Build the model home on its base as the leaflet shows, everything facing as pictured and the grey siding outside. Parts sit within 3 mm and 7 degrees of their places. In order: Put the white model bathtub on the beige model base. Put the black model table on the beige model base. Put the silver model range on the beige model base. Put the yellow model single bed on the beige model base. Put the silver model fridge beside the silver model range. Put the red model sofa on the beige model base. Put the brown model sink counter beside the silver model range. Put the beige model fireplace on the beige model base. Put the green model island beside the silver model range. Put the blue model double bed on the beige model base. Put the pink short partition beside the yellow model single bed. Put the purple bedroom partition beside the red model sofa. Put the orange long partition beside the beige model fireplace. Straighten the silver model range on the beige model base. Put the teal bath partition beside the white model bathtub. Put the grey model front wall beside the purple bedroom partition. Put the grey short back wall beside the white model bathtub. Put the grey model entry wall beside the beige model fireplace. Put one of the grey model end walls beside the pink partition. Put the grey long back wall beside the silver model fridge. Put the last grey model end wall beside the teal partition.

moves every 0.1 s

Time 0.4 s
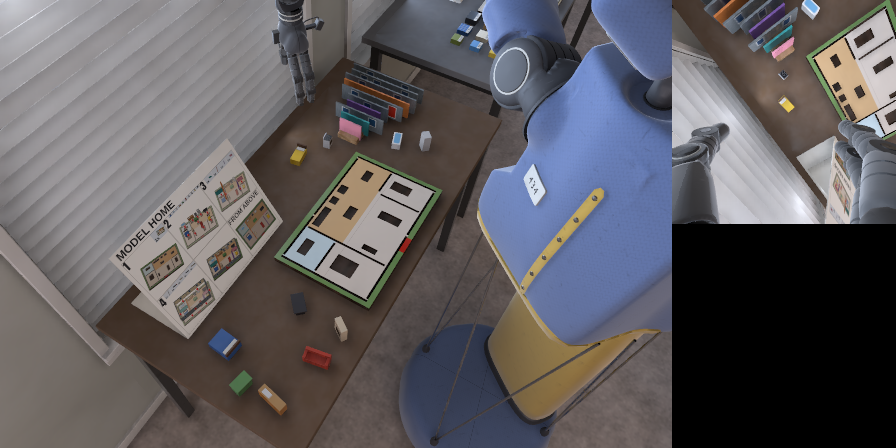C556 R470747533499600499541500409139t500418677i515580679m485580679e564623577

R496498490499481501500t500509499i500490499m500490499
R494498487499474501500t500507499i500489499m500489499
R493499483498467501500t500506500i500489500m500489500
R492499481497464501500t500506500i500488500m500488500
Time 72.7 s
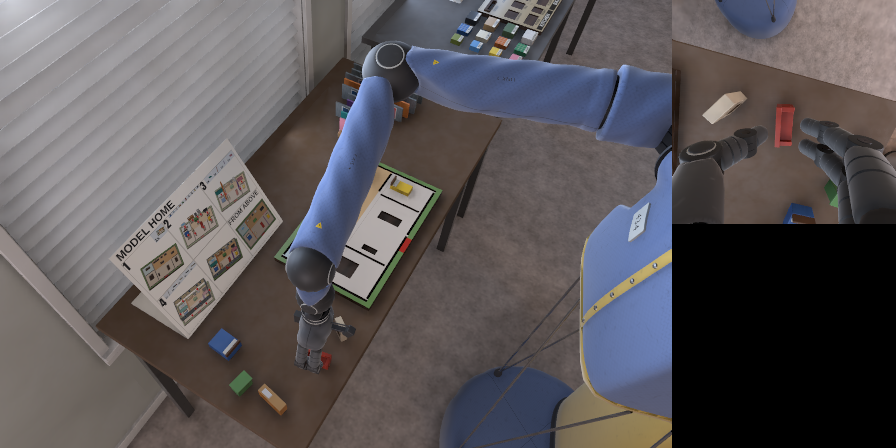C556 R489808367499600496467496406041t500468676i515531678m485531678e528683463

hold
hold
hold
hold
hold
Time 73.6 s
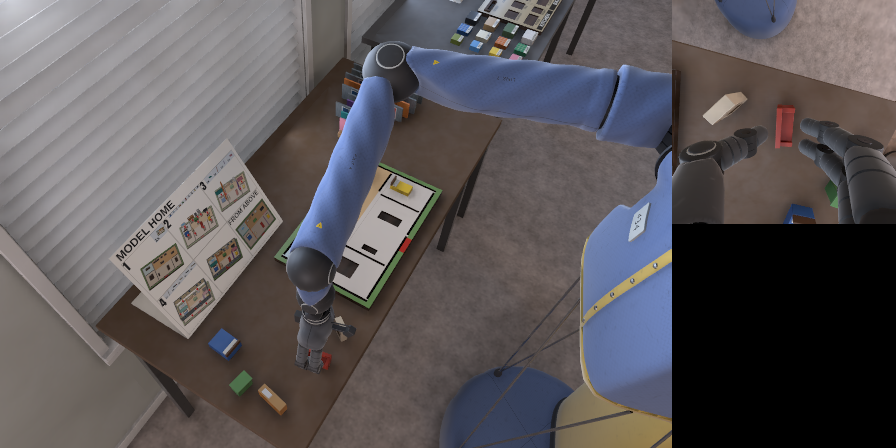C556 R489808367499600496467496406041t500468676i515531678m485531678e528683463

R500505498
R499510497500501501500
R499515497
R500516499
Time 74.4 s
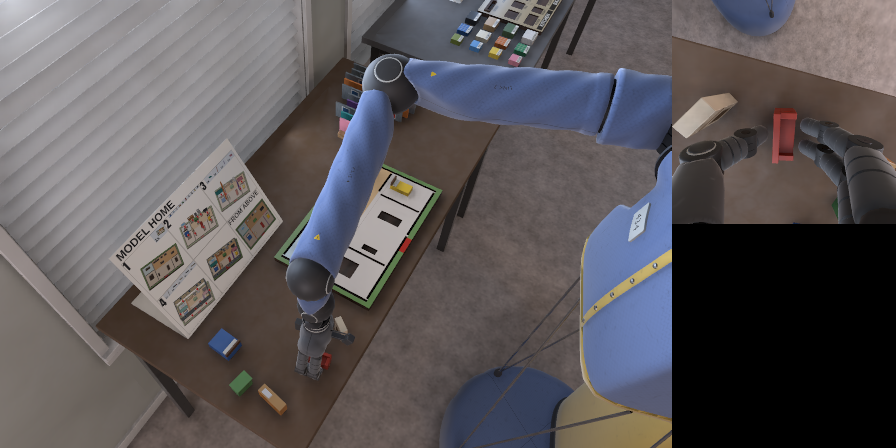C556 R489817367499600496466496406041t500468676i515531678m485531678e528690462

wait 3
Rt500504501i500495500m500495500
hold
Rt500504500i500495500m500495500
Rt500505500i500495500m500495500
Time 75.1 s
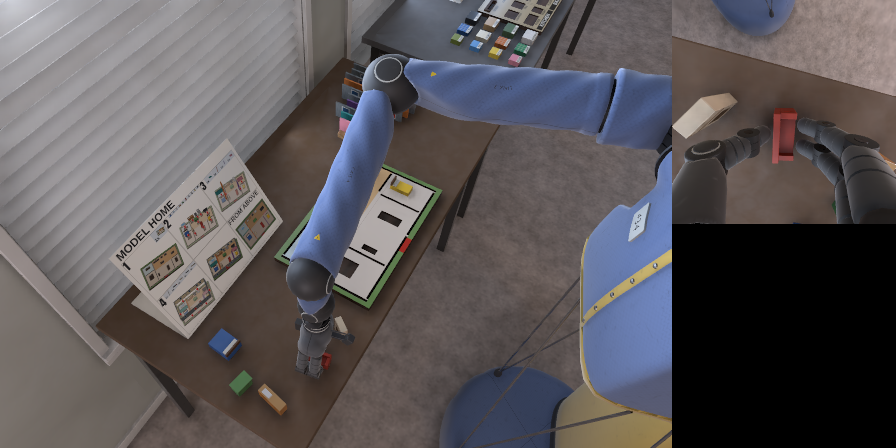C556 R489817367499600496466496406033t500471677i515526678m485527678e528690462

Rt500506500i500495500m500495500
Ri500495500m500495500
Rt500502500i500495500m500495500
Rt500506498i500496499m500496499
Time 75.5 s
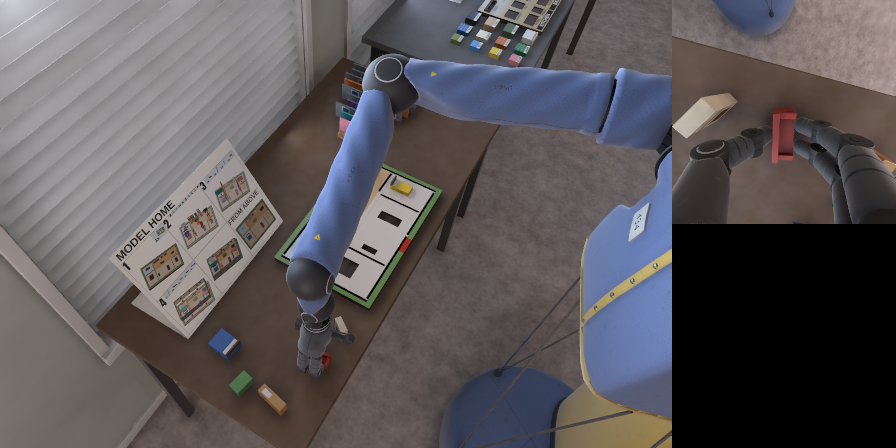C556 R489817367498600496466496406025t500475677i515522679m485523678e528690462

Rt500516494i500488496m500489496
Rt500526488i500481492m500482492
R501496499t500528487i500479491m500480492
R501488499t500528487i500478491m500479492
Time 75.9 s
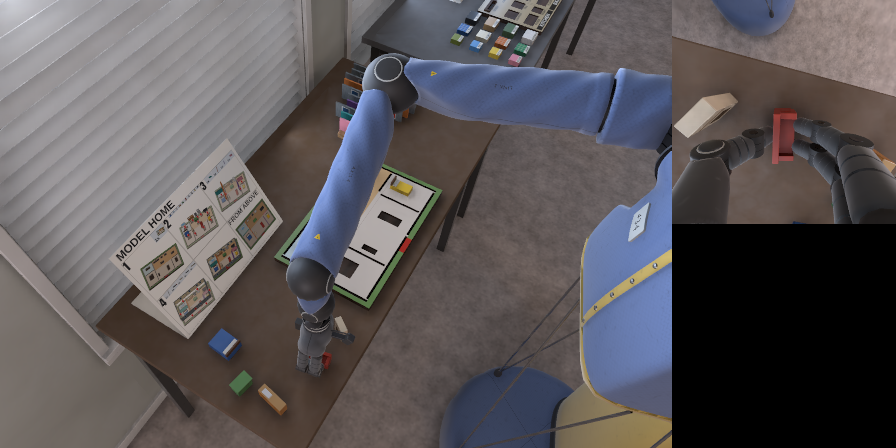C556 R489816367498600496466496406022t500477676i515521678m485522678e528690462

R501478499t500527488e499484502
R501468499
R506465510
R515469529500501499500
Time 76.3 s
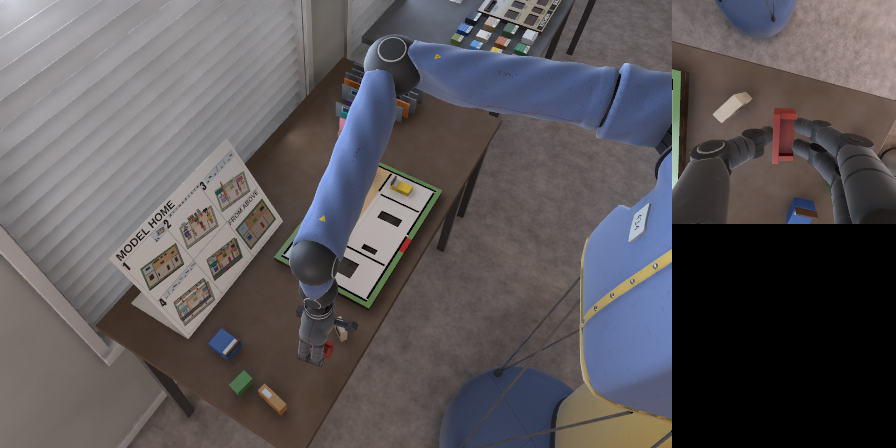C556 R491803370498600496466496406022t500477676i515521678m485522678e529681466

R522478545500502498500
R527488552500503498500e524491550
R528495554500503498500e529494553
R527497555499503498500e532497553
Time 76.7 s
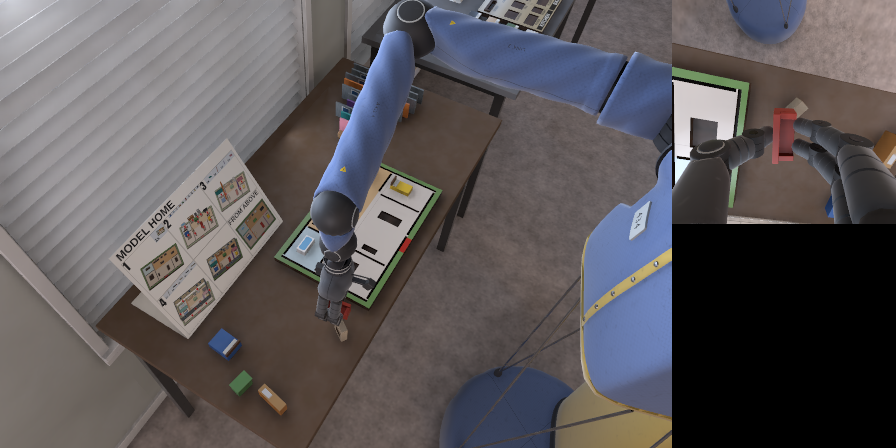C556 R502799394500600495462496408022t500477676i515521678m485522678e539676488

R528499555500503498500e535498551
R528498555500503499500e537499549
R528499554500503499500e540498548
R529500555500503498500e542499546
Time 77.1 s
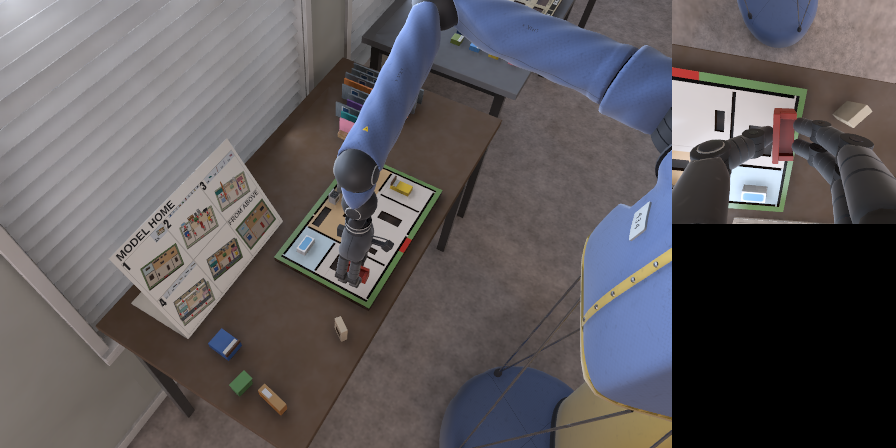C556 R513798419500600495458495409022t500477676i515521678m485522678e555675511

R528497555500503498500e544496543
R529499554499502498500e548498543
R527499554499502499500e550497540
R528502554500503498500e550501536
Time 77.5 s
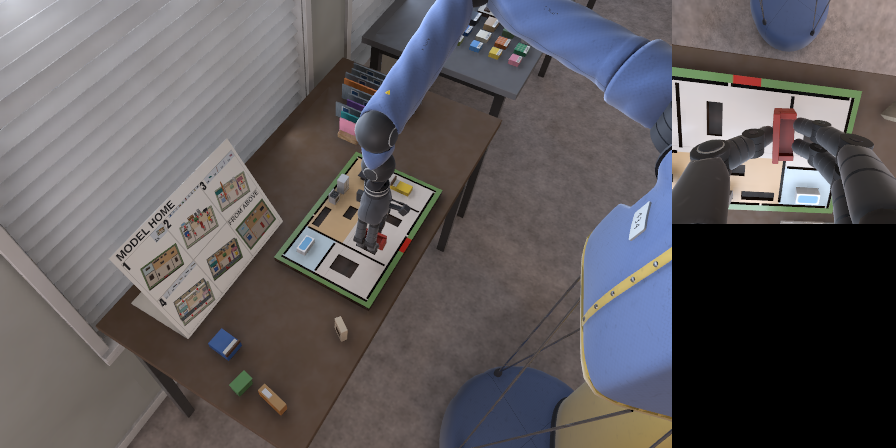C556 R525799445502600493454495411022t500477676i515521678m485522678e576673531

R527502554500503498500e550500533
R527507552500503499500e550504529
R523510545500503499500e544505523
R519516535e532508515
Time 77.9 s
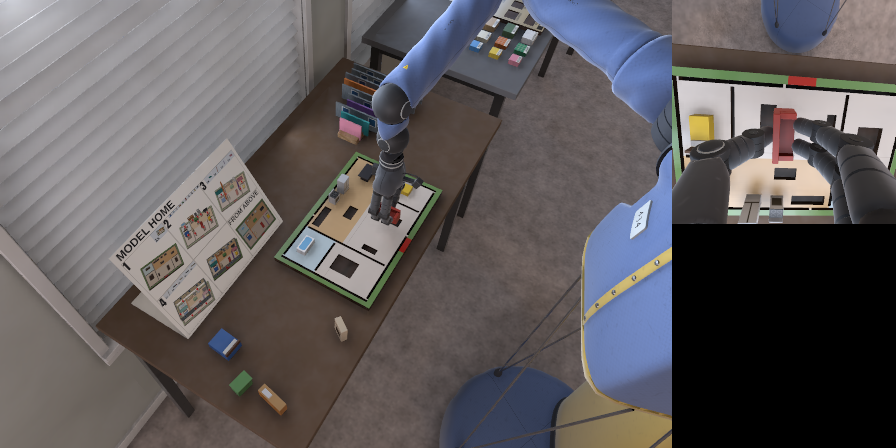C556 R535803467504600492450495413022t500477676i515521678m485522678e598674544

R512518521e518508508
R505516508
R501512501
R500505499
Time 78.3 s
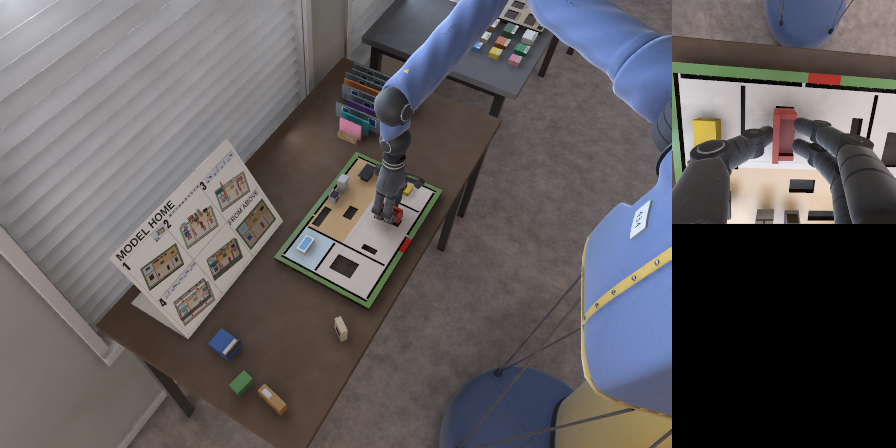C556 R537810471504600492450495413022t500477676i515521678m485522678e602677546

hold
hold
hold
hold
R501498499500501500500
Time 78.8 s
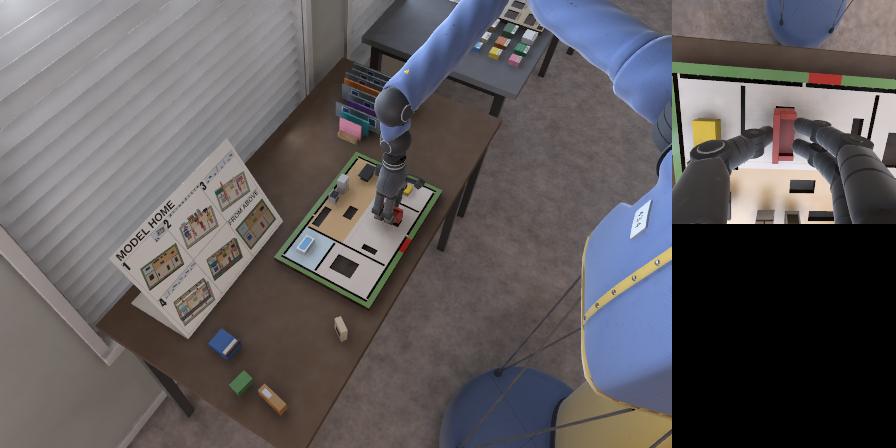C556 R537810471504600493450495413022t500477676i515521678m485522678e602677546

R501499499
R501501498500501500500
R502502497501502500500
R502502497
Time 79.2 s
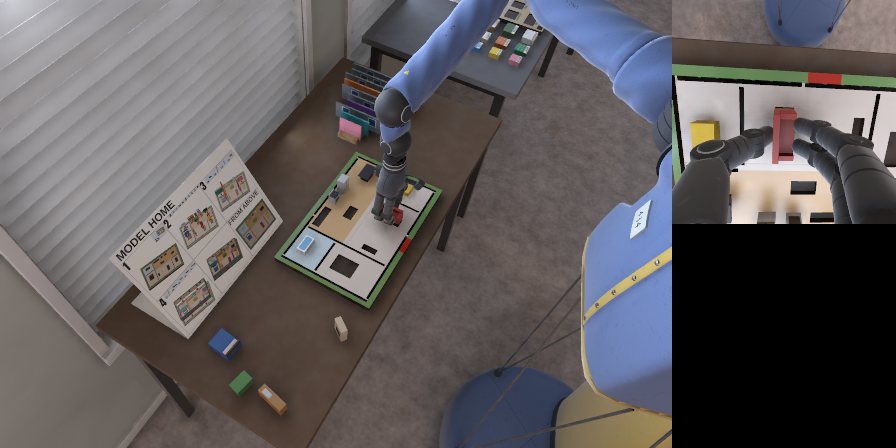C556 R537811471504600493448496414022t500477676i515521678m485522678e602678546

R501502497
R500503499
R499503500
R499503500
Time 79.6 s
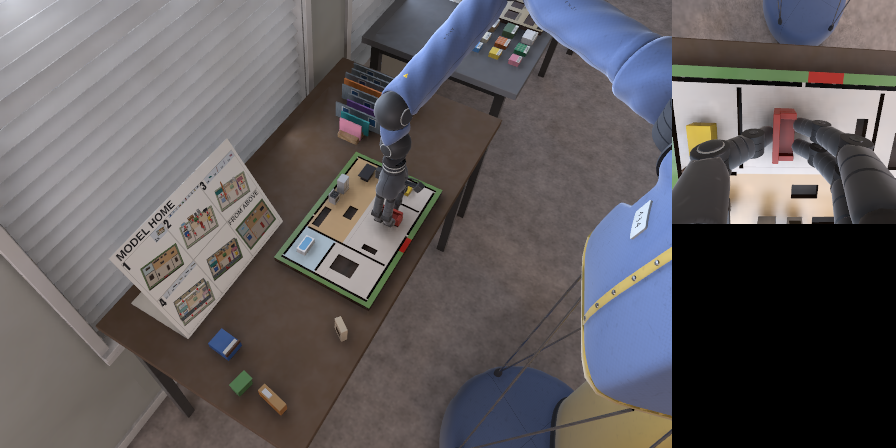C556 R537813470504600493448496415022t500477676i515521678m485522678e601679546

R499502500501500501500
R500502499502500504500
R502501498503500506500
R502500498503500504500
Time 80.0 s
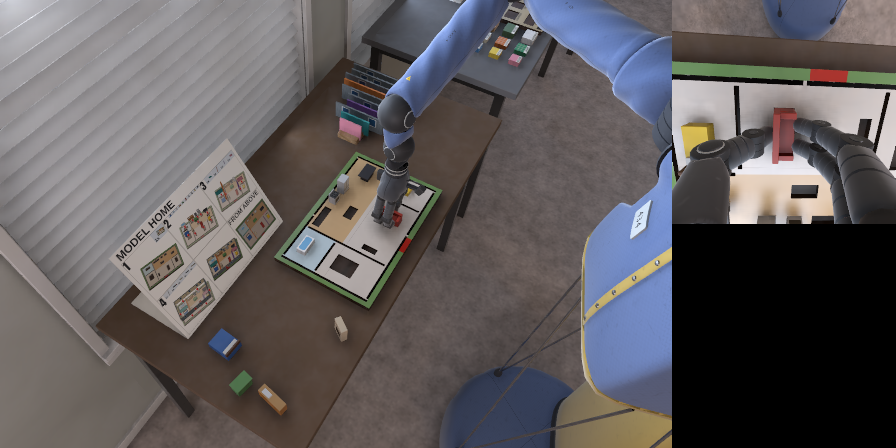C556 R537814470499600495448496414022t500477676i515521678m485522678e602680546

hold
R501499498
R501499499500500501500
hold
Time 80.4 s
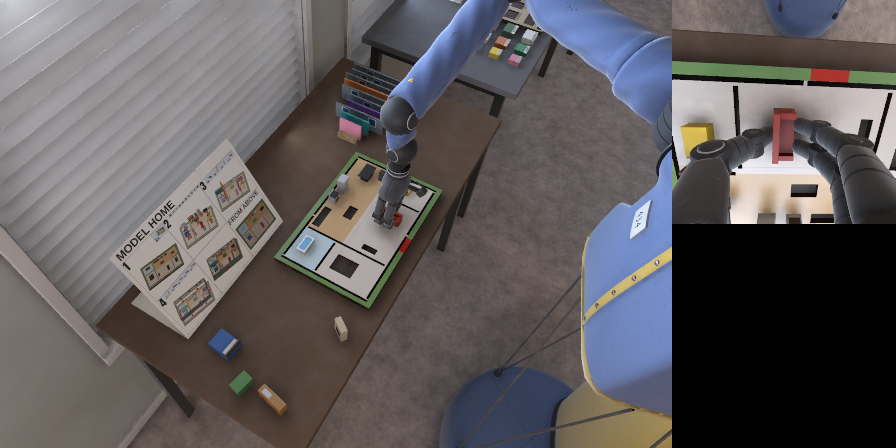C556 R537814470498600497449496414022t500477676i515521678m485522678e602680546

hold
Rt500520492i500483494m500484494
R501498499t500507498i500494499m500494499
Rt500499500i500501500m500501500
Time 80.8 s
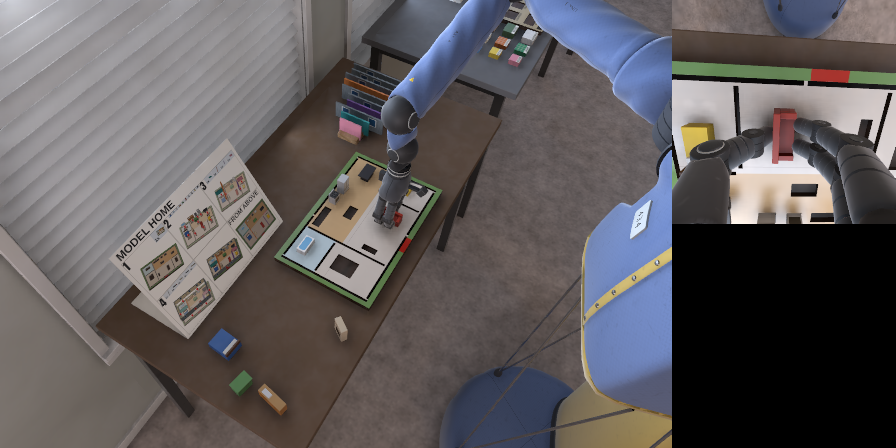C556 R537814470497600497449496414023t500477676i515522678m485522678e603680546

Rt500498500i500502500m500502500
Rt500497499i500503499m500503499
Rt500496500i500504500m500504500
Rt500497500i500503500m500503500
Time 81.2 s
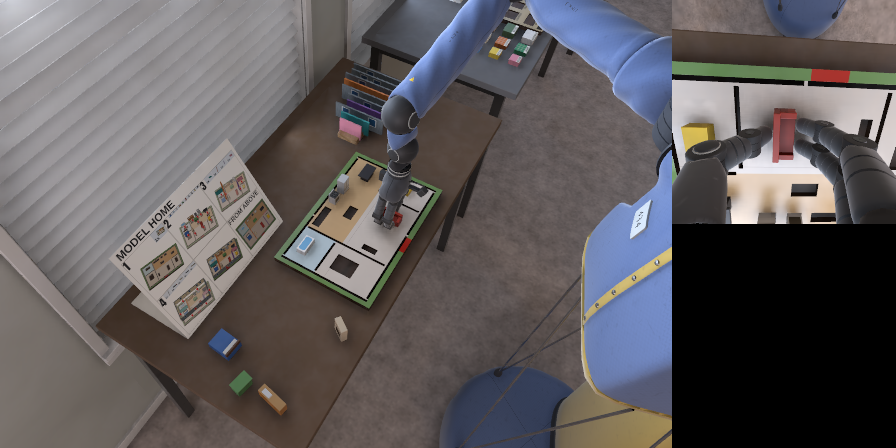C556 R537814470497600496449496414031t500473676i515525678m485526678e603680547

Ri500503500
R500498498m500501500
R500496498
R501492499t500499500m500501500
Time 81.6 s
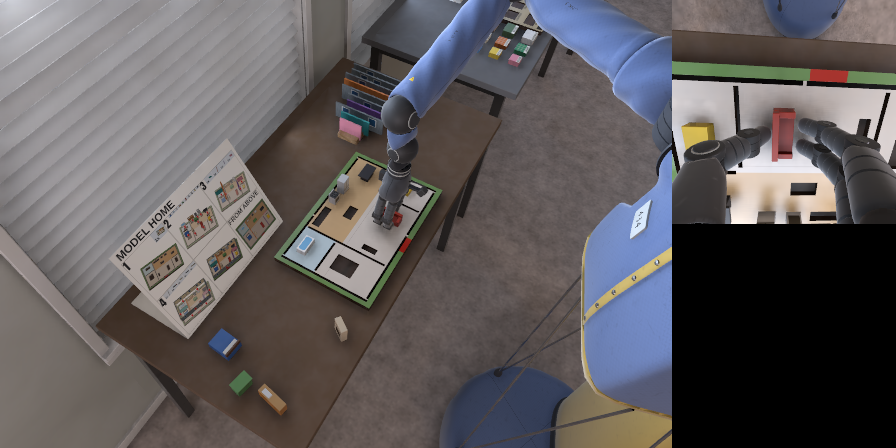C556 R537813470497600496449495414033t500472676i515528678m485527678e603680547

R501487499
R500479499
R499472496e501484501
R491473483
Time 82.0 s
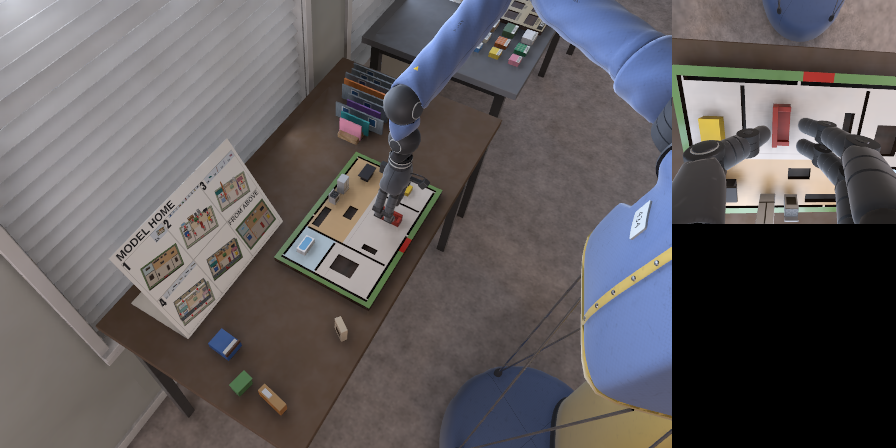C556 R536804469497600496449495414035t500471676i515528678m485528678e604675547

R482478468500501499500
R475487456500502499500
R471495451501502500500e449502472
R470499449501502500500e448502469
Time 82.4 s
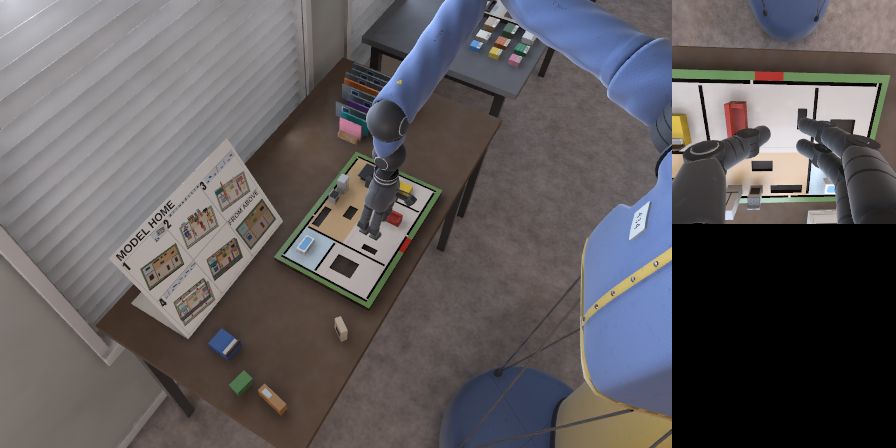C556 R525800450497600497446496416035t500471676i515528678m485528678e585674537

R471498448500502500500e452503468
R472498449499502500500e455506465
R471498449500502500500e456505464
R470499448500502501500e457505460
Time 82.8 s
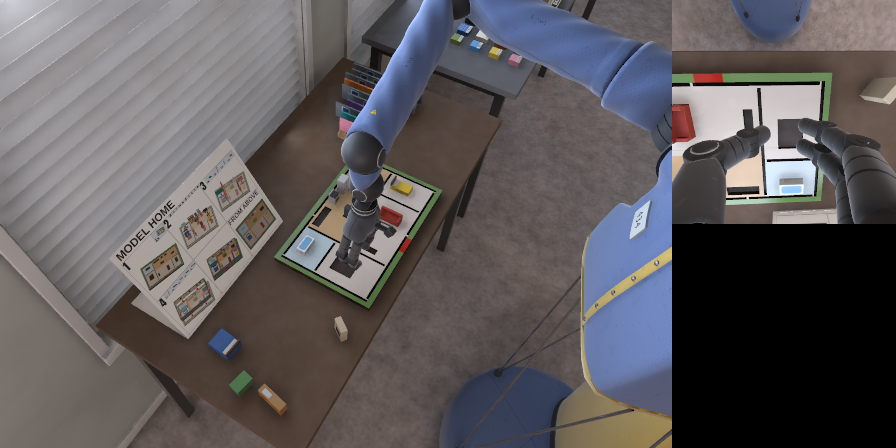C556 R513800427498600497444496418035t500471676i515528678m485528678e564674520

R471500448500502501500e461508460
R470497449500502501500e464504460
R472500449500502500500e465507457
R471498449499502501500e468505457
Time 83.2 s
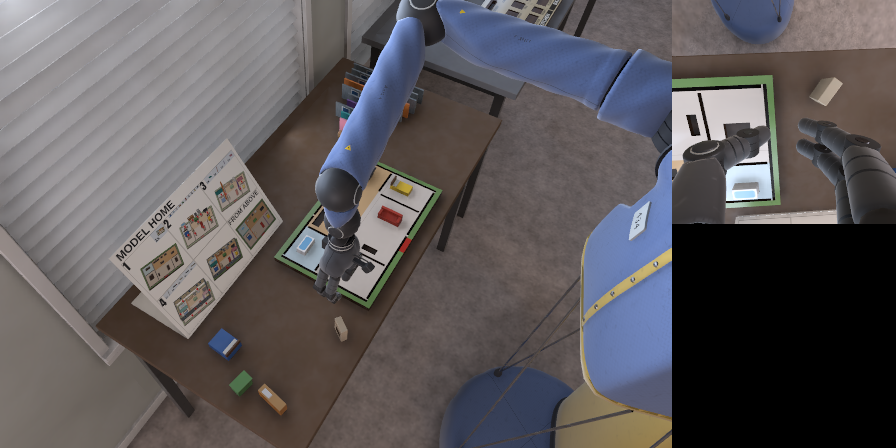C556 R500799404498600497441497419035t500471676i515528678m485528678e546677500

R470498449499502501500
R471499449500502501500
R471499449500502501500
R471500449500502501500e475505449
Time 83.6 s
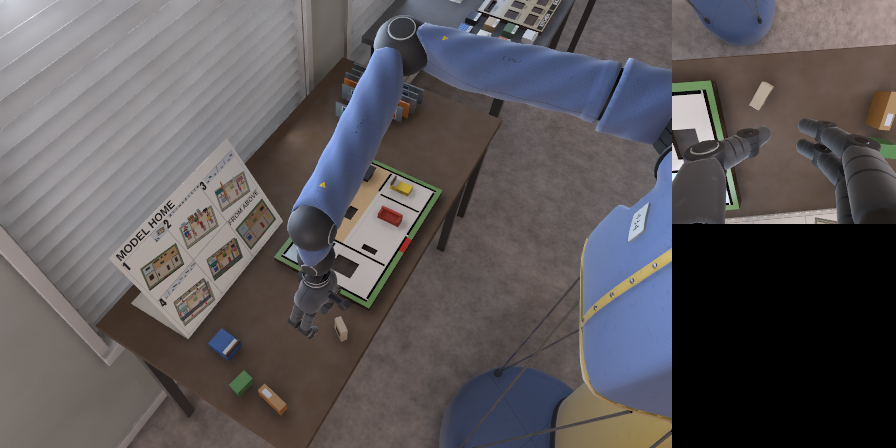C556 R487800381498600497438496421035t500471676i515528678m485528678e534679479

R471500449500502501500e478505449
R471501449e481506449
R472503450500502501500e482508446
R472503450500502501500e486508447
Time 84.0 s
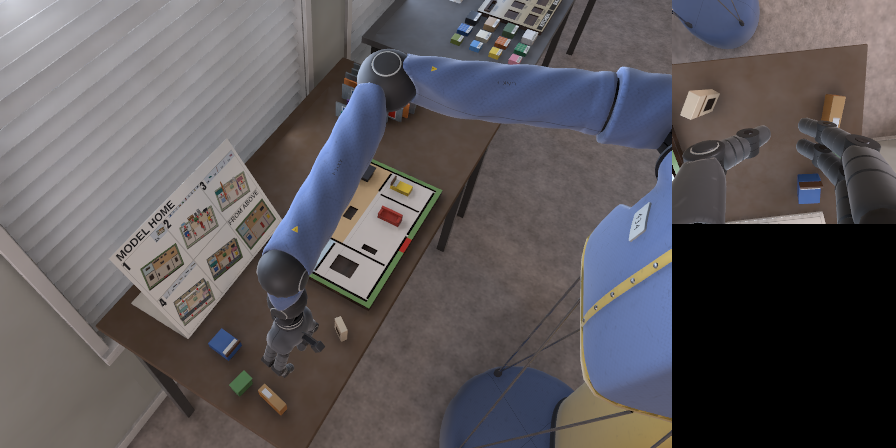C556 R474801358499600497436497423035t500471676i515528678m485528678e525681454

R473504452500502501500e488510446
R477505460e491508452
R483509468500501502500e495509463
R489510481
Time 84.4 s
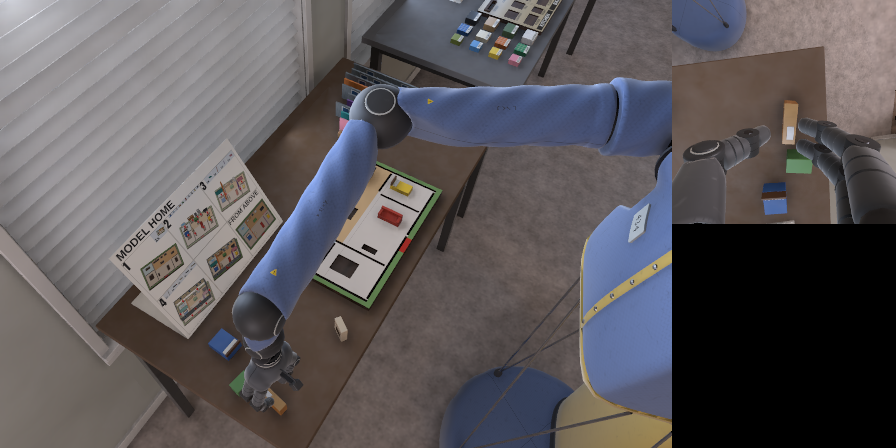C556 R465804342498600497435497424035t500471676i515528678m485528678e522684433

R496511492
R500507498
hold
hold
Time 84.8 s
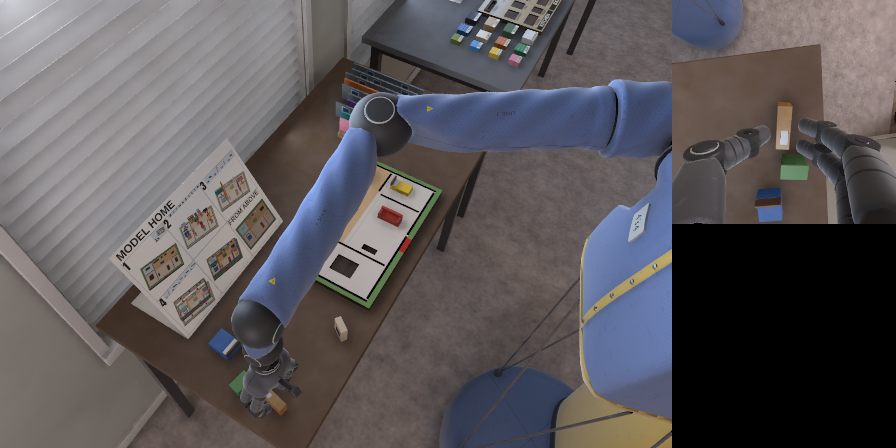C556 R464807341497600497435496425035t500471676i515528678m485528678e522686430

R501499500
hold
hold
R499504499499500499500
R498509499
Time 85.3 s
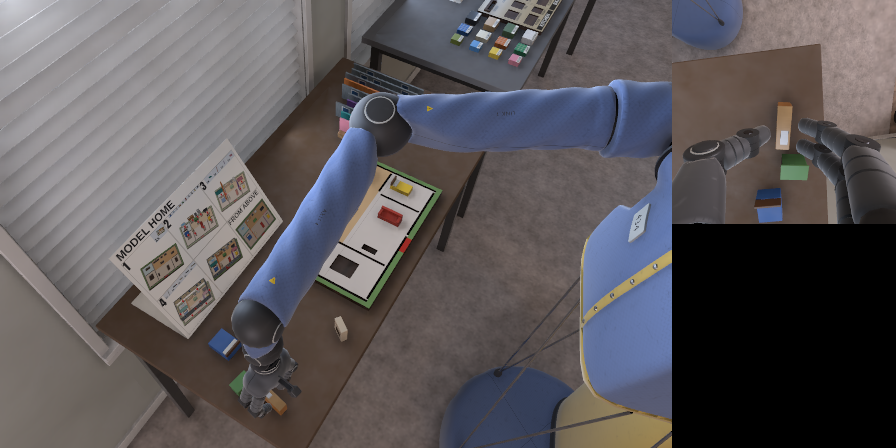C556 R464808341498600496435496425035t500471676i515528678m485528678e522687430

R499513499
R501515499
R501513500
R501509500
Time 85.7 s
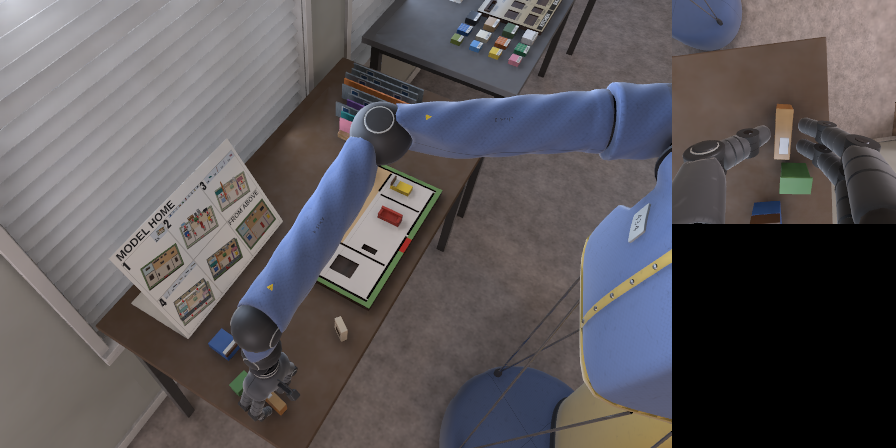C556 R464815341498600496434496425035t500471676i515528678m485528678e522692429

R501504499
R501501499
hold
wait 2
Rt500504500i500495500m500495500
